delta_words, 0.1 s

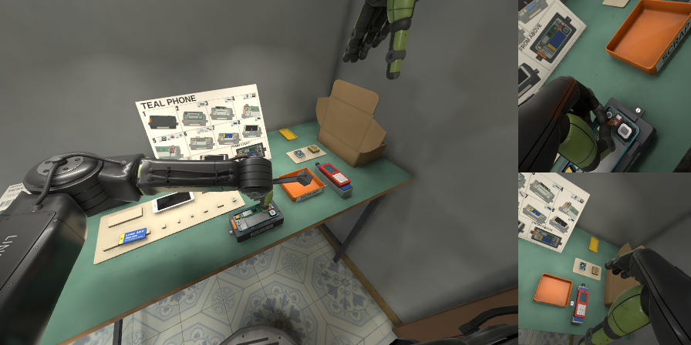R 184 68 352, 0 100 0, -17 0 99, 96, tips 15 -12 123, 21 106 124, 4 106 125, -13 107 122, -28 104 102. L 19 445 336, 7 99 -11, 1 -11 -99, 0, tips 17 -37 107, 19 -52 107, 6 -44 64, -10 -42 58, -22 -41 53. Base. Head -10 42. Camera 487, 0 67 74, 100 0 0

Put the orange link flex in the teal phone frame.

R right 0 tipaway 0 L down 4 tipnear 1t500494496i500502500m500500500r500500500l501501501 B500500500
